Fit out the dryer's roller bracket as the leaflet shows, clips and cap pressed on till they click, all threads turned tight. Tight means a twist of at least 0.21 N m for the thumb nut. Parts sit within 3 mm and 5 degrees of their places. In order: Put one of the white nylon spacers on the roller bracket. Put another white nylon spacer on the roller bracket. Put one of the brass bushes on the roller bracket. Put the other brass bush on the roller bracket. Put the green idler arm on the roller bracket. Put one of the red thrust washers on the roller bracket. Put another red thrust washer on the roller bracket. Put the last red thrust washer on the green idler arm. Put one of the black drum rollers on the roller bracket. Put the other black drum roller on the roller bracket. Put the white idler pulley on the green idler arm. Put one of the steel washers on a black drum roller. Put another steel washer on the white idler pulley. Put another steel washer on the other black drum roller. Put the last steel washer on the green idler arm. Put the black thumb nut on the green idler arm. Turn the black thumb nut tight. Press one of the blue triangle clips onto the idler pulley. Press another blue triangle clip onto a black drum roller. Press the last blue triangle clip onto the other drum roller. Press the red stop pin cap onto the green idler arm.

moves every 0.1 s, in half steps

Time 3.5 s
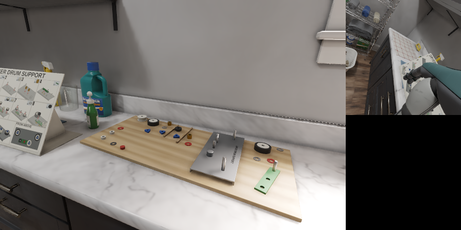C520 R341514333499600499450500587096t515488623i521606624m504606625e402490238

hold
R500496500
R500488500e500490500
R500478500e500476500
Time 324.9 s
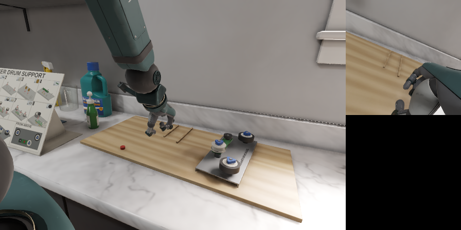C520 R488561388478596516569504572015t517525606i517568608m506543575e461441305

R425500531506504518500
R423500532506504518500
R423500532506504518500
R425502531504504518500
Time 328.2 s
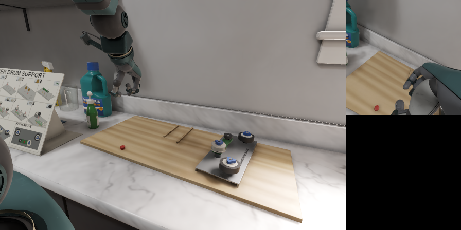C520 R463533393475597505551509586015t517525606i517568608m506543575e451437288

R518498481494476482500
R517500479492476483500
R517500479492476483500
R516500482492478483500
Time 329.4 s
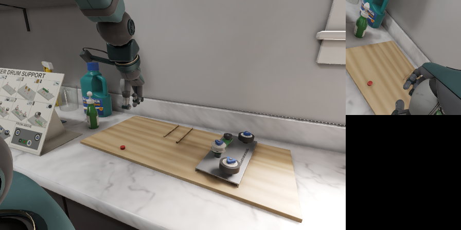C520 R471540385498599490523510597015t517525606i517568608m506543575e452437289

R500504500
hold
hold
R500488500
R498478501
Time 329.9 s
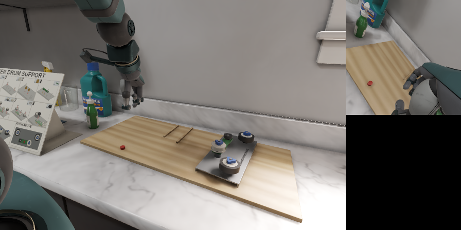C520 R471540385497599490523510597015t517525606i517568608m506543575e452437288

R497476502502504503500
R495480507502508506500
R491488512505514509500
R490496516506518511500
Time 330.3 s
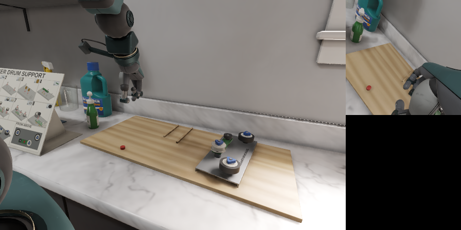C520 R469535386493599493529509595015t517525606i517568608m506543575e451437287

R485500517507520515500
R482500519508524517500
R483500521506526518500
R483500521506524518500
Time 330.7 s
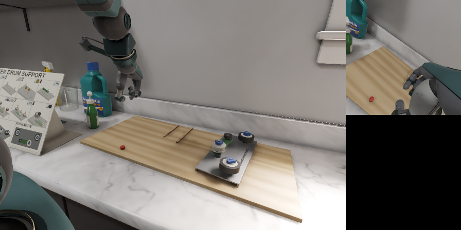C520 R466535390482598499542509591015t517525606i517568608m506543575e452437289

R480502520509524518500
R480504520509524518500
R482512519508524519500
R482522519506524518500
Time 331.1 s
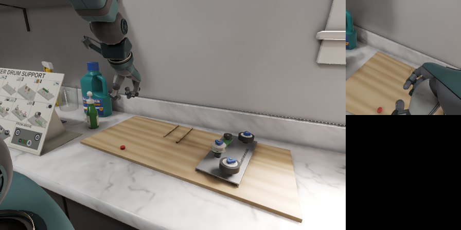C520 R461537396468594510558511581015t517525606i517568608m506543575e452438291

R484538518506522518500
R484554518508520517500
R487574515507518515500
R489590511504514512500
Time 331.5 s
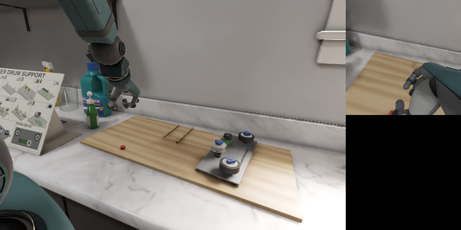C520 R457548400459589520568515572015t517525606i517568608m506543575e453439301

R492604509502510509500
R495608507502506506500
R498598504502504503500
R500580500
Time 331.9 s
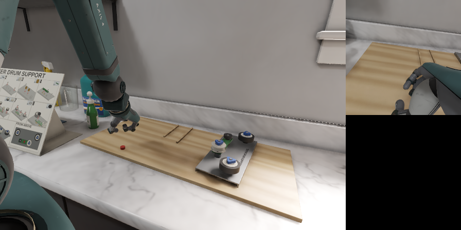C520 R456570402456586523571518568015t517525606i517568608m506543575e455446320

R500556497
R502534499
R502516499
hold
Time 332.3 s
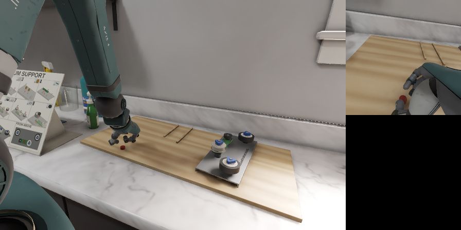C520 R456579401456586524571518568015t517525606i517568608m506543575e456451328

hold
hold
R501488502
R501474502
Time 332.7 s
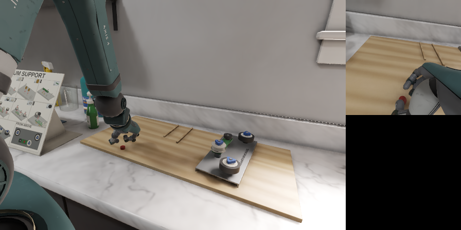C520 R456577402456586524571518568015t517525606i517568608m506543575e456450327

R502452499
R500432497
R502412496499498498500
R503398495499494496500
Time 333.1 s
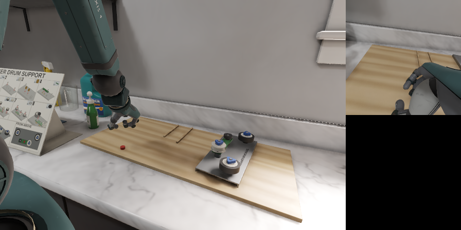C520 R456564401456587524571517568015t517525606i517568608m506543575e454444315

R505396493497492492500
R508402491495490491500
R510414490496486488500
R512428486495482487500
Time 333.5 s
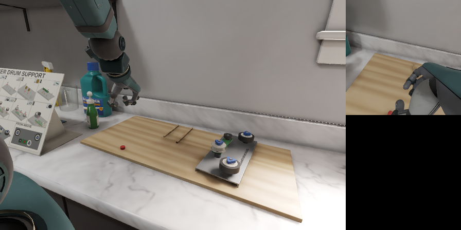C520 R458543399461590518566514574015t517525606i517568608m506543575e452438297

R513444485495480484500
R516460482494478482500
R516476482492478483500
R516486482492478483500
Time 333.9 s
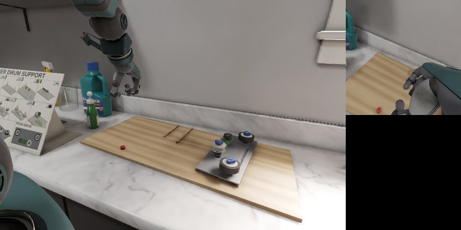C520 R462534395470595509556510582015t517525606i517568608m506543575e451437289

R516494482494476482500
R518498481494476482500
R517500479492476483500
R518500481492476483500
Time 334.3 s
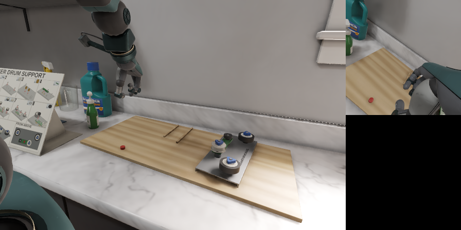C520 R466533390484599498539508592015t517525606i517568608m506543575e451437287

R518500481492478483500
R516500482493478485500
R513502485493482488500
R510506490495488491500
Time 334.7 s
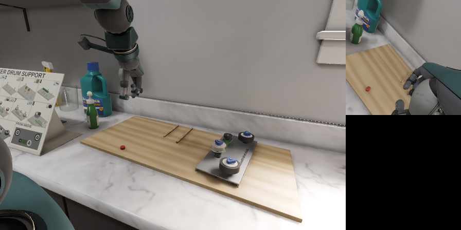C520 R470533386495600492526509596015t517525606i517568608m506543575e451437285

R507518492498492494500
R505532493498494497500
R503532498
R501526502
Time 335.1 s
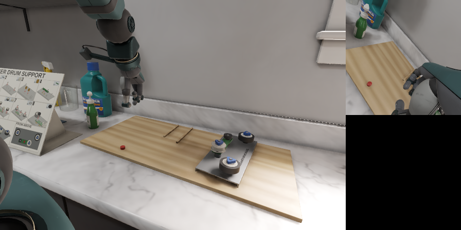C520 R471539385498599490523510597015t517525606i517568608m506543575e452437288

R500516500
hold
hold
hold
R500488500
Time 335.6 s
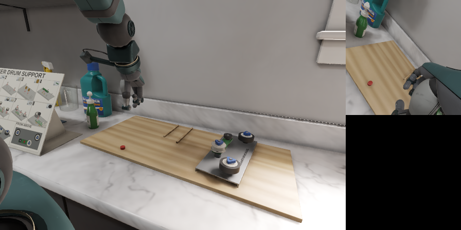C520 R471541385497599490523510597015t517525606i517568608m506543575e452437289

R500476500
R497476502502504503500
R493480508502508506500
R491488512505514509500
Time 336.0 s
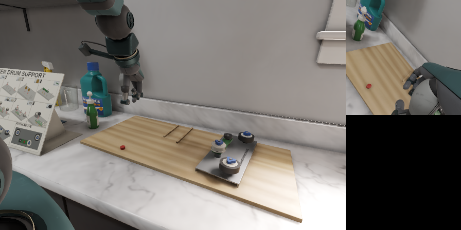C520 R470536385496600491525510596015t517525606i517568608m506543575e451437287

R488496514506518511500
R485500517507520515500
R483500521508524517500
R483502521506526518500
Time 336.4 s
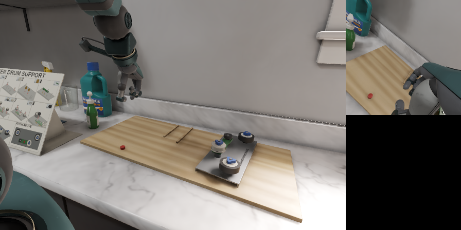C520 R467535390484599498540508591015t517525606i517568608m506543575e451437288

R482500519506524518500
R482500519509524518500
R482504519509524518500
R482512519508524519500
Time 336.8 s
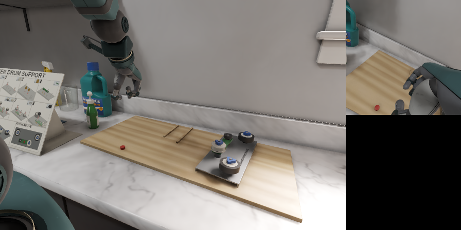C520 R463535394473596506553509584015t517525606i517568608m506543575e452437290

R480522520508524519500
R482538519506522518500
R485556517505520516500
R487574515505516513500
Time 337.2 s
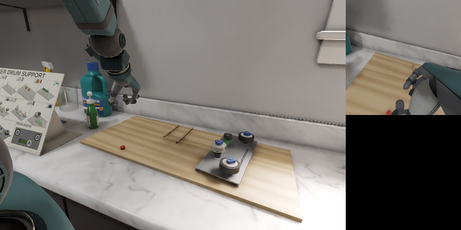C520 R458544399461590517566515574015t517525606i517568608m506543575e452438298

R489590511504514512500
R492602509505510509500
R495608507503508508500
R497598502
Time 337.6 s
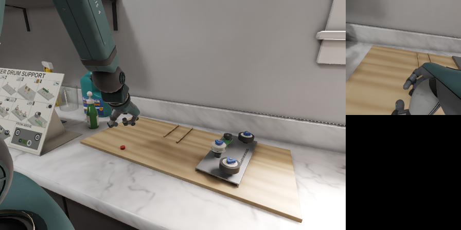C520 R456562401456587523570517569015t517525606i517568608m506543575e454444316

R500582500
R502556499
R502534499
R502516499
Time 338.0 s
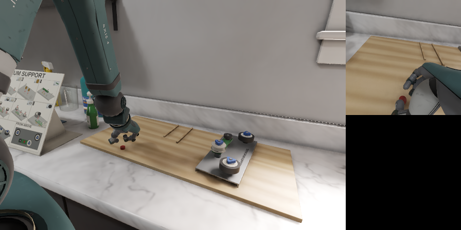C520 R456578401455586524571518568015t517525606i517568608m506543575e456450327

hold
hold
hold
R503510500
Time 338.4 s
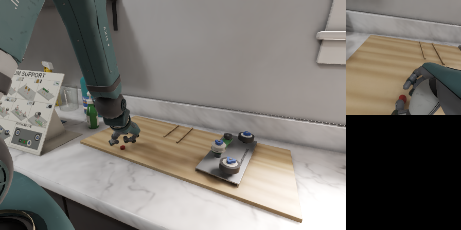C520 R456579401456586524571518568015t517525606i517568608m506543575e456451328

R504522499500502500500
R503524500
R500520500
hold
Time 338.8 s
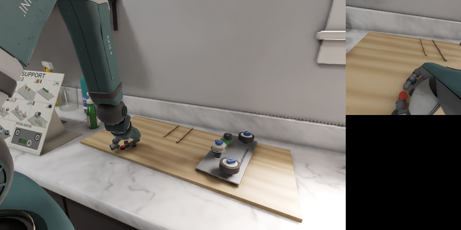C520 R456583401455586524571518568015t517525606i517568608m506543575e456454332

hold
R500502500500500500500t501505500i500495500
hold
Ri500495500
Rt500502500i500495500
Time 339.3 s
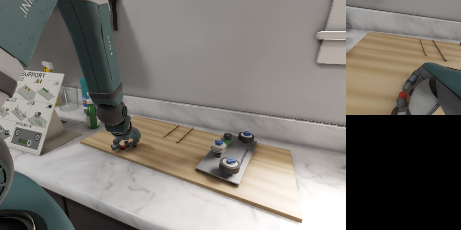C520 R456584401456586524571518568009t518529606i518564608m506543575e457454332

R499500498i501495500
Rt500502500i501495500
Rt500503500i501495500
R500500500t500500499i500499499m500500499
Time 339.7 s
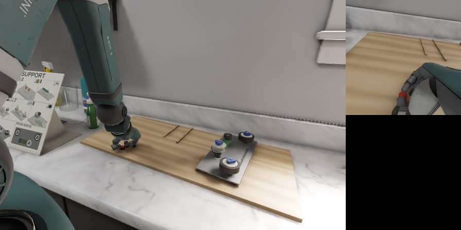C520 R456584401456586524571518568005t518531607i518560608m506543575e456454332

Rt500502498i500497497m500500497
hold
Rt500504499i500496499m500500497
Rm500500497
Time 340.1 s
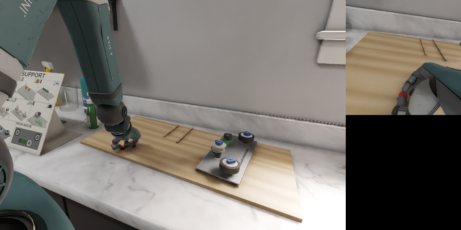C520 R456584401456586524571518568005t518532606i518560608m506543571e456454332

Rm500500497
Ri501496498m500500497
hold
R500500500m500500497
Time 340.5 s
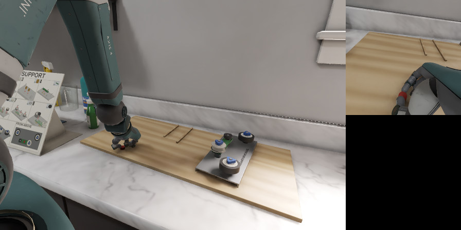C520 R456584401456586524571518568004t518532607i518560608m506543568e456454332

R500492500
R500478500t499502498m500501498
R503456500t499501499i500497499m500501500
R510438500500502500500m500500501
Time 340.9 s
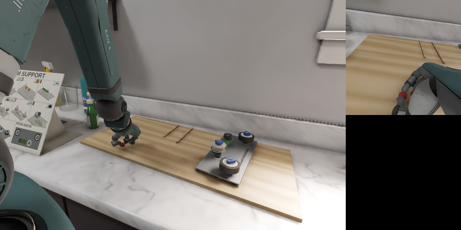C520 R456579401456586524572518568005t518532607i518560608m506544565e456451328

R526428497500506500500m500500502
R543430497500510500500
R562448497500514500500
R578466499500518500500
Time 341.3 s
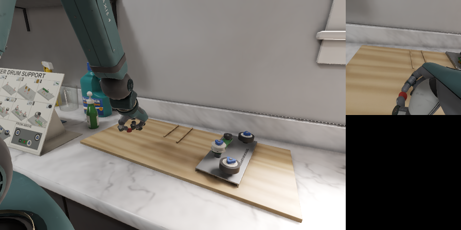C520 R465565401458586528576518562005t518532607i518560608m506544567e457444316

R593484498500522500500
R602496497500522500500
R609500496500524500500
R613500495500524500500
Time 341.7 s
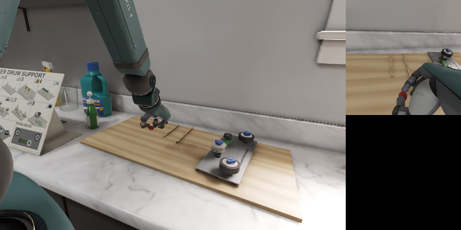C520 R483563401462586533584518551005t518532607i518560608m506544567e463445315

R615500494499522498500t500502498
R616500495499522498500i501496498
R616500495502522499500m500500499
R615502494502522499500m500500498
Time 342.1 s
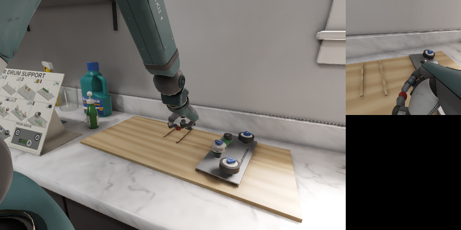C520 R510562401469586540592518533005t518532607i518560608m506544567e471447317

R615500494500520500500
R615500494500518500500
R606500493500516500500
R593502493502514499500
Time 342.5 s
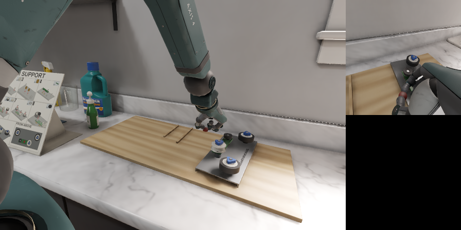C520 R531563400474586543596518522005t518532607i518560608m506544565e480452319

R576506494502512499500
R562514495502508499500
R543528497500506500500t499501499
R526538497i500497498m500500501
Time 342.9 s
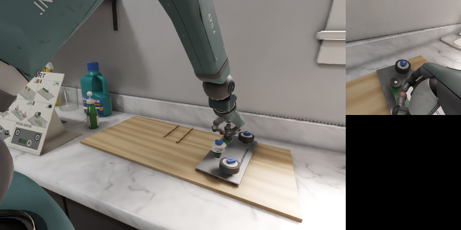C520 R546565400478586545597518514005t518532607i518560608m506544565e487456322

R513534497m500500502
R506522498
R502510499502500499500
hold
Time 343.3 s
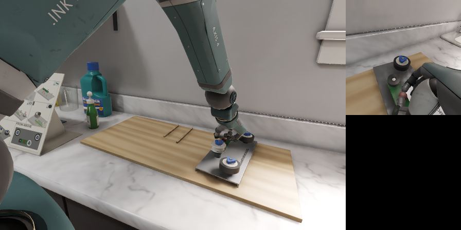C520 R548571400478586545598518513005t518532607i518560608m506544567e489459324

R499500498
hold
R500500500
R502504499
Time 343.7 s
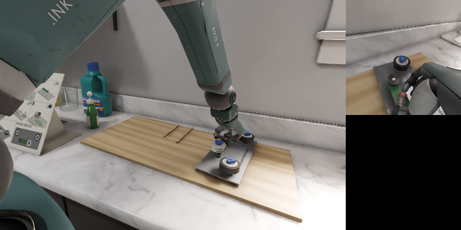C520 R548571400478586546598518513005t518532607i518560608m506544567e489459324

R502508499
R499510498
R499508498
hold
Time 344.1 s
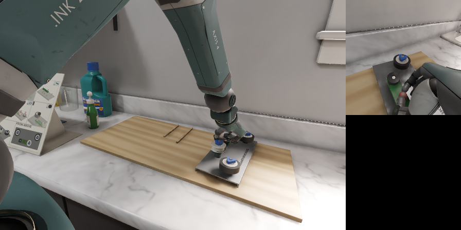C520 R548573399478586546598518513005t518532607i518560608m506544567e490460324

hold
hold
R500502500
R500504500
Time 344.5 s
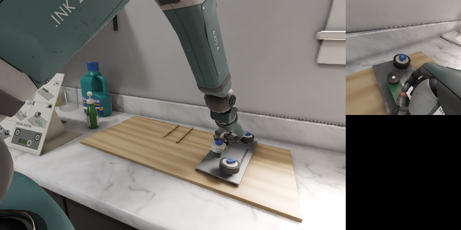C520 R548573399478586546598518513005t518532607i518560608m506544567e490460324

R500504500
hold
hold
hold
Rt500503498i501495497m500500501
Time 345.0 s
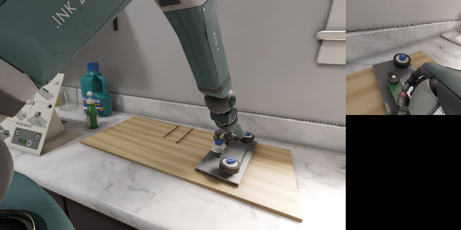C520 R548574399478586546598518513005t518532607i518560608m506544567e490460325

Rt501507497i502492496m499500500
R500504500t501509496i502490495m500500498
R500510500m500500497
R500516500t500510495i501489495
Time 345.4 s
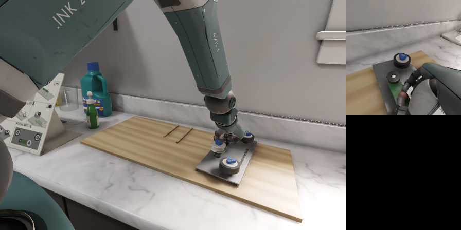C520 R548574399479586546598517513005t519532607i519559608m506544566e491461325

R500520500t500512494i502487494m500501498
R500526500t500514493i503486493m500501498
R500528500t500517491i503484491
R498528501t500519490i504483490
